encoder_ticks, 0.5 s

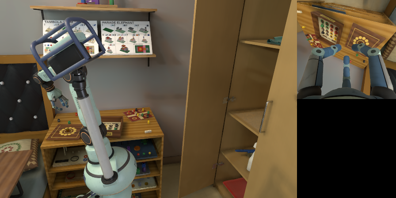R joints 45 -7 109 -16 77 -19, 173 -291 294, -36 -21 -91, 89 -37 -26, 32, tips 0 -24 147, 21 12 147, -20 12 146. Torso joints 169. Base. Camera -150 1083 858, -18 -91 -36, -98 19 1
2555,1969,3292,1860,2921,1827,32,0,-24,147,21,12,147,-20,12,146,169,0,0,2048

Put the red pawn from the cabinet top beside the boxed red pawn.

2595,2019,3301,1784,2813,1833,32,0,-25,147,20,12,147,-20,12,147,169,0,0,2048
